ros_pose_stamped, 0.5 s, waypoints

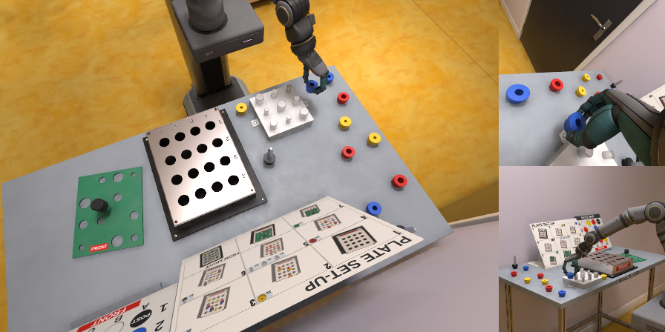R 536 174 66, 0 0 -100, 94 35 0, 28, tips 13 18 104, 17 59 105, 3 58 105. Base. Camera 926 -187 660, -35 13 -93, 39 92 -1
pose: {position: {x: 0.5360, y: 0.1738, z: 0.0655}, orientation: {x: -0.571, y: -0.821, z: 0.000, w: 0.000}}
gripper: {position: 0.0280}
thumb: {thumb_x: 0.0130, thumb_y: 0.0181, thumb_z: 0.1041}
index: {index_x: 0.0174, index_y: 0.0590, index_z: 0.1051}
middle: {middle_x: 0.0033, middle_y: 0.0584, middle_z: 0.1047}
base: {forward: 0.0000, left: 0.0000, turn_left: 0.000}

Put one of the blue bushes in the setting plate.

pose: {position: {x: 0.5827, y: -0.0228, z: 0.0968}, orientation: {x: -0.718, y: -0.697, z: -0.001, w: 0.002}}
gripper: {position: 0.0126}
thumb: {thumb_x: 0.0137, thumb_y: 0.0239, thumb_z: 0.1031}
index: {index_x: 0.0171, index_y: 0.0545, index_z: 0.1041}
middle: {middle_x: 0.0033, middle_y: 0.0575, middle_z: 0.1045}
